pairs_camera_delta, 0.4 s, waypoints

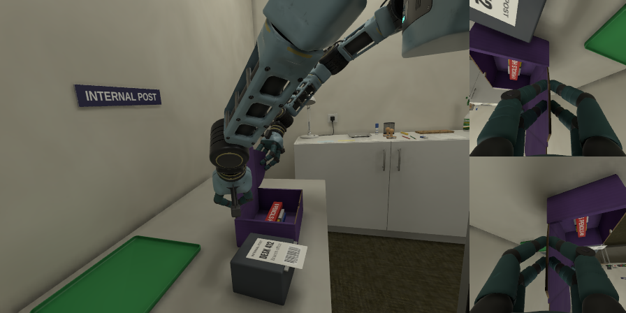R 105 29 876, -41 84 -36, 74 8 -67, 0, tips 19 -6 131, 19 7 130, -19 7 131, -19 -6 130. L -3 100 582, 3 55 83, -100 9 -3, 0, tips 19 7 130, 19 -5 130, -19 -6 130, -19 7 131. Base. Camera 382, -9 -98 -20

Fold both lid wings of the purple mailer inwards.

R: position x=+13 y=+1 z=-14 rotation rx=+1.5 ry=+19.1 rz=+4.1 thumb thumb_x=+0 thumb_y=+20 thumb_z=-12 index index_x=+0 index_y=-28 index_z=-19 middle middle_x=+0 middle_y=-28 middle_z=-19 ring ring_x=+0 ring_y=+27 ring_z=-18 | L: position x=+18 y=-3 z=+2 rotation rx=-1.4 ry=-19.1 rz=-4.1 thumb thumb_x=+0 thumb_y=-18 thumb_z=-10 index index_x=+0 index_y=+29 index_z=-19 middle middle_x=+0 middle_y=+28 middle_z=-19 ring ring_x=+0 ring_y=-29 ring_z=-19 | base forward=+0 left=+0 turn_left=+0.0
